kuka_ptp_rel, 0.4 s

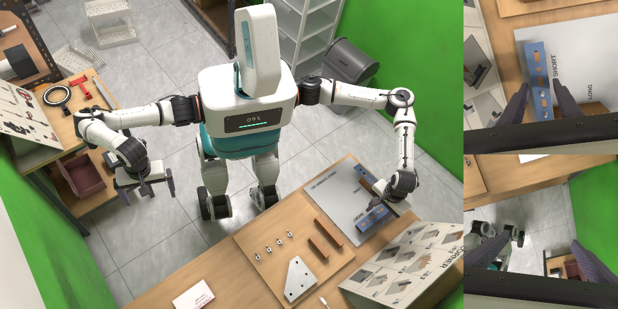R joints 147 70 -113 104 -63 115 -143, 349 -380 296, 0 0 -100, 0 -100 0, 128. L joints 107 63 -112 90 97 -83 -42, 480 402 66, 0 0 -100, -92 -39 0, 50. Torso joints 275. Base. Camera 880 -246 1312, -52 12 -84, 22 98 1

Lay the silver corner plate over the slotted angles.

L: PTP_REL {A1 1.86, A2 -1.34, A3 1.77, A4 -0.44, A5 1.20, A6 -3.35, A7 1.00}
